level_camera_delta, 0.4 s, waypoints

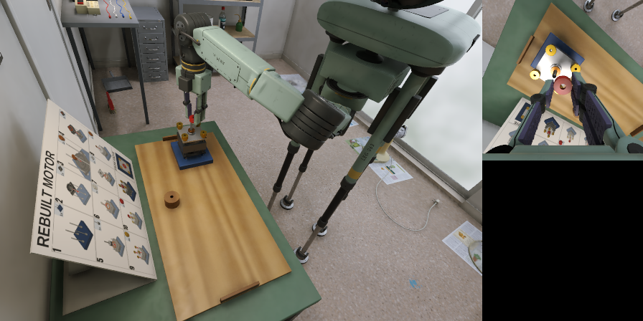R -84 452 647, 1 100 0, 87 -1 -49, 28. Base. Camera 646, 10 69 71, 99 -14 0

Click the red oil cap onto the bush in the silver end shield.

R490513513501497501472 B500500500
